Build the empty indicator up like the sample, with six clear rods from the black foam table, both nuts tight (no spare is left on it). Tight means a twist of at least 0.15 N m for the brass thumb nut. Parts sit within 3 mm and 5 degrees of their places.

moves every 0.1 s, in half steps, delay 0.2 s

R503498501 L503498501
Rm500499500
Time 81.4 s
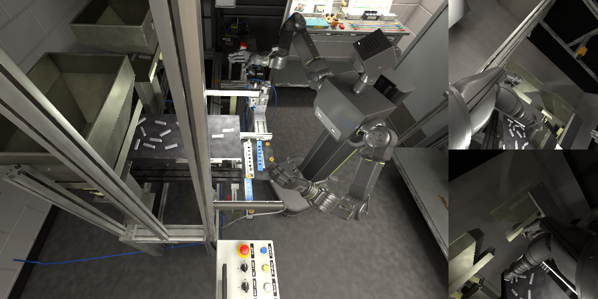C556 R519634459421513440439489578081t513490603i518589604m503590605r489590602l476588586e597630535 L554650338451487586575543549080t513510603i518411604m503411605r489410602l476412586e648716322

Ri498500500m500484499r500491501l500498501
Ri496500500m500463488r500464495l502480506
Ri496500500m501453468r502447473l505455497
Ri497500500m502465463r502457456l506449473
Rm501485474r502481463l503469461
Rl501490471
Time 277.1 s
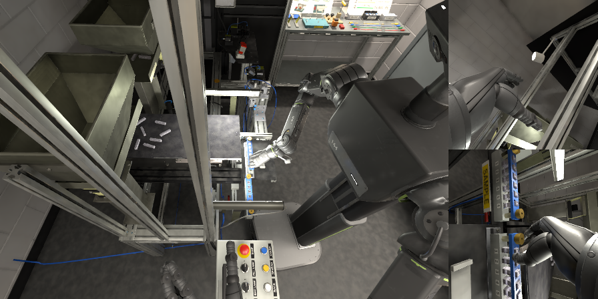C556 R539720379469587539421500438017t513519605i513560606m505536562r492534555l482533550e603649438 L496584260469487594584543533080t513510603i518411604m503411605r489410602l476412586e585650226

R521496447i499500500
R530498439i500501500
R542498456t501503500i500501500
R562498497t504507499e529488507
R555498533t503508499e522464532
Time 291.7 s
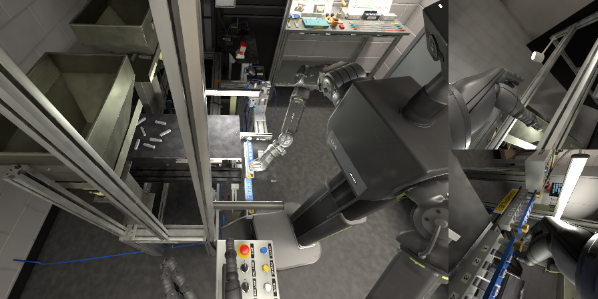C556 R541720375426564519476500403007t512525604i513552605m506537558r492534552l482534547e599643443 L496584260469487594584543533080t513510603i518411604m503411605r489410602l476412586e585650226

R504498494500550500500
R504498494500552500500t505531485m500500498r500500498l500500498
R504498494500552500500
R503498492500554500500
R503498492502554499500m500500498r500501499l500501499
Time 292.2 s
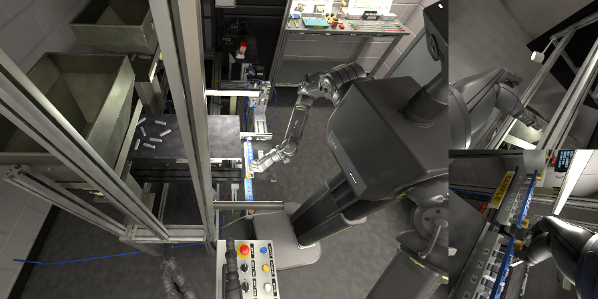C556 R541720375436564542446500416006t512525604i513551605m506537555r492533549l482534544e605652436 L496584260469487594584543533080t513510603i518411604m503411605r489410602l476412586e585650226

R503498492502554499500
R503498492502552499500
R501498493500552500500m500501499r500501499e537548419
R501498493500552500500e550546404
R501498493500554500500t507532484i506470483e562544386
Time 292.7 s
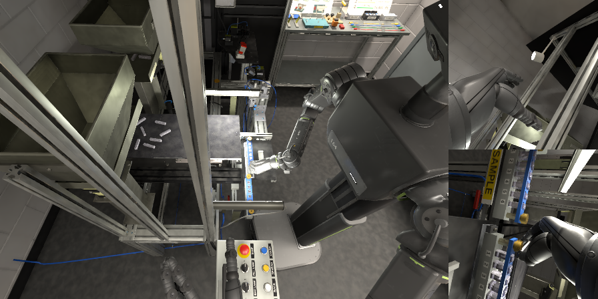C556 R541720375456564563418500443007t510525604i513551605m506537553r492535548l482535543e612661423 L495584260469487594584543533080t513510603i518411604m503411605r489410602l476412586e585650226

R503498492500546500500e556536393
Rt508532485r499501499
hold
R507498495502506499500
Rt510533484i506470484
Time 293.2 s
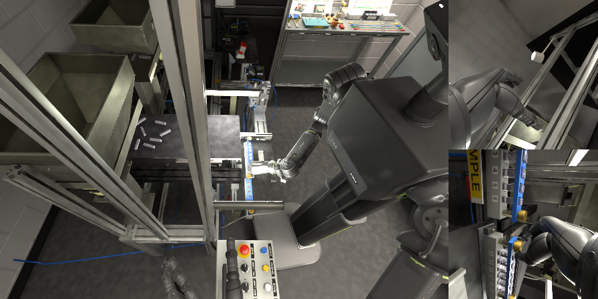C556 R541720375472564571407500463008t510524604i514551605m506538553r491536547l482535543e621667407 L496584260469487594584543533080t513510603i518411604m503411605r489410602l476412586e585650226

R507498495
R504498498500500500500
hold
hold
hold
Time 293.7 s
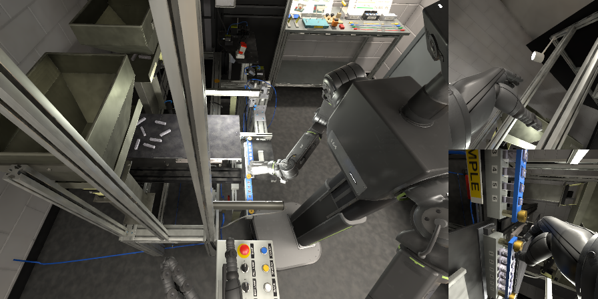C556 R541720375472564571407500463008t510524604i513551605m506538553r491536547l482535543e621667407 L496584260469487594584543533080t513510603i518411604m503411605r489410602l476412586e585650226

Rt508529487i505474488
Rt504513496i502489496
Rt500499500i500501500
Rt500499500
Rt501499500i500501500
Rt501499500i500501500
Rt501496500i500503500
Rt501494500i500507500m500499504r500498502l500499503
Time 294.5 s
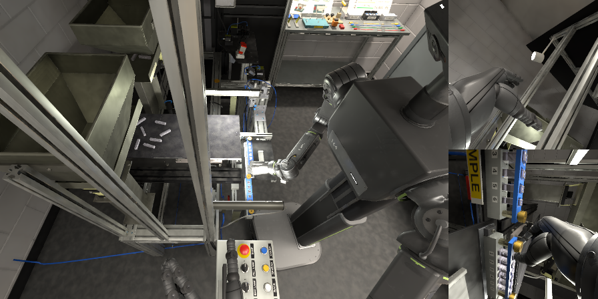C556 R541720374472564571407500463012t511521604i513554605m506538553r491536547l482535543e621667407 L496584260469487594584543533080t513510603i518411604m503411605r489410602l476412586e585650226

Rt501496500m500498506r500498505
Rt501499500i500504500m500499506r500499504l501498503
Rm500500505l501499504
Rt501501500m499501504r500500502
hold
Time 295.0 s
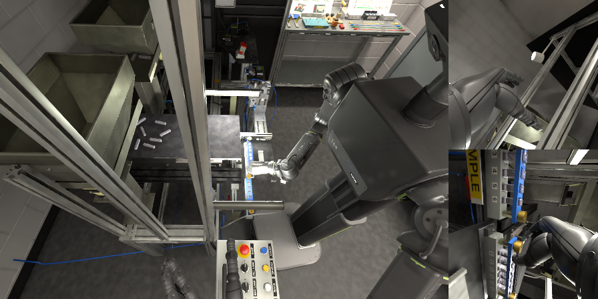C556 R541720374472564571407500463019t512517604i513561605m506536559r491534551l482533546e621667407 L496584260469487594584543533080t513510603i518411604m503411605r489410602l476412586e585650226

Rr500500502
Rm500500501r500500502l500500501
hold
Rr500500502
hold
R501500502
hold
R502500504
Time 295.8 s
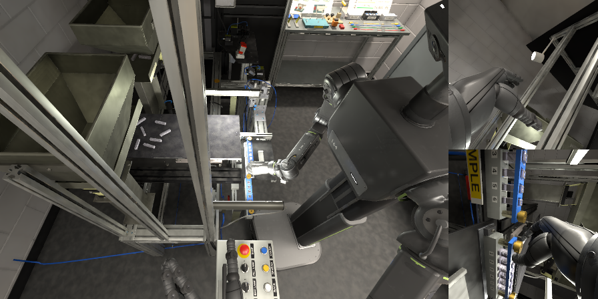C556 R541720374472564571407500463019t513518604i513561605m505537562r491534556l482533550e621667407 L496584260469487594584543533080t513510603i518411604m503411605r489410602l476412586e585650226

hold
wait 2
R504498500500486500500
R506498499500470500500
R509498501500456500500
R508500503500452500500
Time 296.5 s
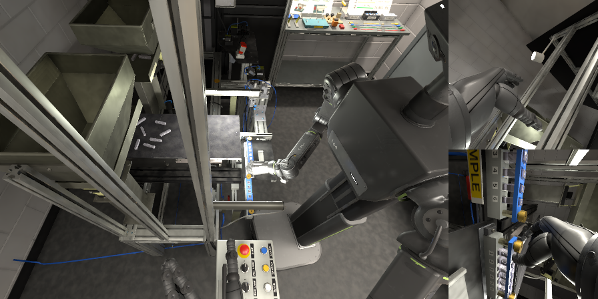C556 R541720374466564569410500455019t513518604i513561605m505537562r491534556l482533550e621666409 L496584260469487594584543533080t513510603i518411604m503411605r489410602l476412586e585650226

R509502505500450500500
R506500504500452500500
R506500504500464500500
hold
hold
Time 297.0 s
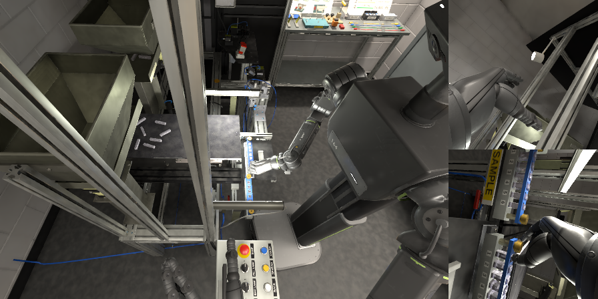C556 R542720374447564556428501430018t513518604i513561605m505537562r491534556l482533550e618659423 L496584260469487594584543533080t513510603i518411604m503411605r489410602l476412586e585650226

hold
hold
Rt500502500i500497500
Rt500504500i500495500
Rt500504500
Rt500504500i500495500
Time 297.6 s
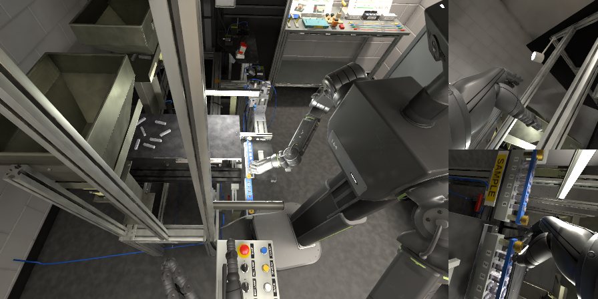C556 R542720374446564554430500429016t513519604i513559605m505537562r491534556l482533550e617658425 L496584260469487594584543533080t513510603i518411604m503411605r489410602l476412586e585650226

Rt500503500i500495500
Rt500503500i500497500
Rt500499500
Rt501512496i502485495m500500499r500500499l500500499
Rt502525490i504474488m500500497r500500497l501500498
Rt504533485i506467482
R504500498500502500500m500500497l501501498
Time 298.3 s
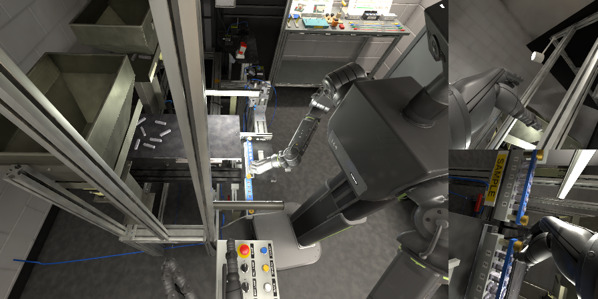C556 R542720374446564554429500429009t513524604i513554605m505537562r491534555l482533549e617658425 L496584260469487594584543533080t513510603i518411604m503411605r489410602l476412586e585650226

R503498497500516500500m500500497r500500498l501500498
R502498495500530500500r500500498l500500498
R499498494500542500500m500500497r500500498l500500498
R498498494500548500500
R498498494500550500500m500500498r500500498l500501498
